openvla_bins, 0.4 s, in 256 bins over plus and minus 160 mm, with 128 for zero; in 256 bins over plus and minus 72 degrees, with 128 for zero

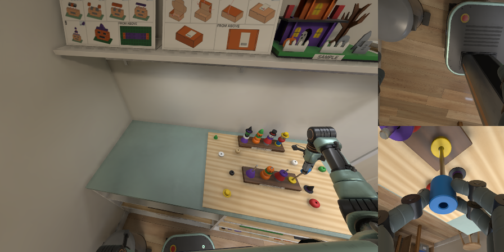R 618 232 665, 21 83 51, 75 -47 46, 20, tips 0 -18 145, 12 19 146, -12 18 146. L -253 583 561, 0 70 71, 100 -3 3, 126, tips 0 75 145, 12 -74 147, -12 -74 147. Base. Camera 1614, 0 -70 -71

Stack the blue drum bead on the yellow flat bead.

128 148 149 128 128 128 9 128 128 128 128 128 128 128 128 128 128 128 128 128 128 128 255 128 128 128 128 128 128 128 128 128 128 128 128
